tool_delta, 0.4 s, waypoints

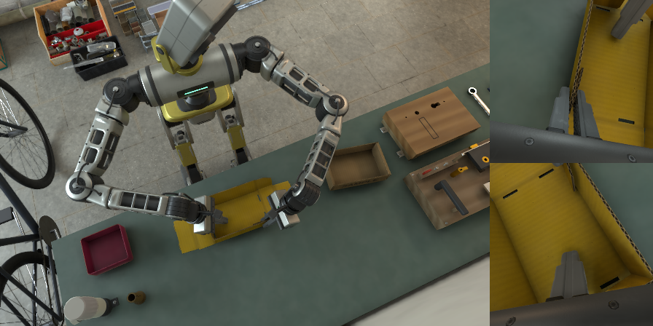R -110 1063 248, 53 85 2, 5 -1 -100, 0. L 30 1047 239, -53 82 -20, -36 0 93, 8. Base. Camera 1081, -3 92 39, 100 4 0

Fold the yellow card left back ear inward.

R496499508501499500500 L484500489500501500542 B500500500
